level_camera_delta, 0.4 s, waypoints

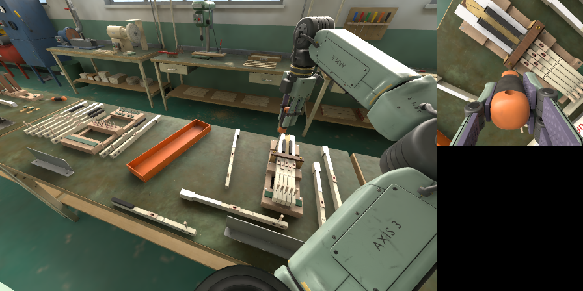R 237 298 491, 0 100 0, 30 0 -96, 31. Base. Camera 540, 0 66 76, 100 0 0

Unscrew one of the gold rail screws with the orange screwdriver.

R498502502500386500491 B500500500
